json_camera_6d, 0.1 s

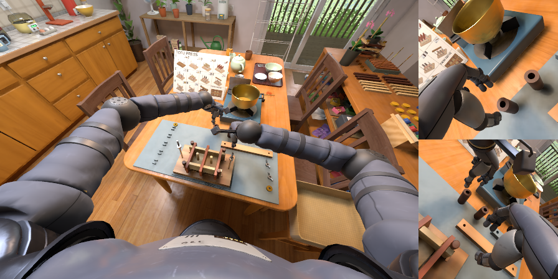R 110 0 644, -1 56 83, 6 -82 56, 48, tips 15 15 124, 24 78 125, 6 78 125, -10 41 66, -22 40 59. L 42 -116 790, -1 59 80, -51 69 -52, 48, tips 15 -15 124, 24 -78 125, 6 -79 125, -10 -40 66, -22 -39 59. Base. Camera 701, 0 -59 -81
{"right": {"position": [0.110, 0.000, 0.644], "rotation": [-0.998, -0.057, 0.024, 0.061, -0.824, 0.564], "gripper": 0.048, "thumb": [0.015, 0.015, 0.124], "index": [0.024, 0.078, 0.125], "middle": [0.006, 0.078, 0.125], "ring": [-0.010, 0.041, 0.066], "little": [-0.022, 0.040, 0.059]}, "left": {"position": [0.042, -0.116, 0.790], "rotation": [0.862, 0.413, -0.295, -0.507, 0.691, -0.515], "gripper": 0.048, "thumb": [0.015, -0.015, 0.124], "index": [0.024, -0.078, 0.125], "middle": [0.006, -0.079, 0.125], "ring": [-0.010, -0.040, 0.066], "little": [-0.022, -0.039, 0.059]}, "base": [0.000, 0.000, 0.000]}

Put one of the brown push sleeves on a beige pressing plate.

{"right": {"position": [0.152, -0.017, 0.665], "rotation": [-1.000, -0.008, -0.012, 0.000, -0.820, 0.572], "gripper": 0.048, "thumb": [0.015, 0.015, 0.124], "index": [0.024, 0.078, 0.125], "middle": [0.006, 0.078, 0.125], "ring": [-0.010, 0.041, 0.066], "little": [-0.022, 0.040, 0.059]}, "left": {"position": [0.041, -0.099, 0.813], "rotation": [0.862, 0.412, -0.294, -0.506, 0.691, -0.515], "gripper": 0.048, "thumb": [0.015, -0.015, 0.124], "index": [0.024, -0.078, 0.125], "middle": [0.006, -0.079, 0.125], "ring": [-0.010, -0.041, 0.065], "little": [-0.021, -0.039, 0.059]}, "base": [0.000, 0.000, 0.000]}
